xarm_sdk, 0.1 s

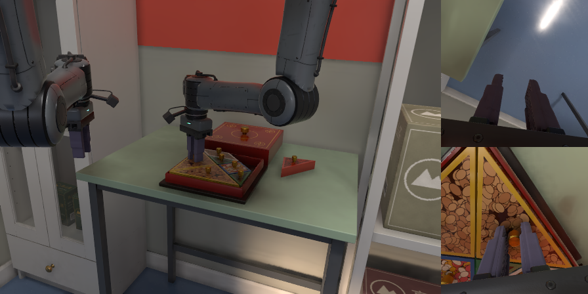R 409 -217 876, 0 0 -100, 98 19 0, 19. L 453 96 933, 0 0 -100, -85 53 0, 31. Base. Camera -451 251 1269, 79 -51 -35, -53 -85 4
right.set_servo_cartesian([409.0, -217.4, 876.0, -179.9, -0.2, 100.8])
right.set_gripper_position(173)
left.set_servo_cartesian([452.6, 95.9, 933.4, -180.0, -0.2, -122.0])
left.set_gripper_position(284)
base.move(0.0, 0.0, 0.0)

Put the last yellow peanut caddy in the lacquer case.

right.set_servo_cartesian([409.3, -217.8, 875.3, -179.9, -0.2, 100.8])
right.set_gripper_position(291)
left.set_servo_cartesian([452.8, 95.7, 933.6, -179.9, -0.2, -122.0])
base.move(0.1, 0.0, 0.0)
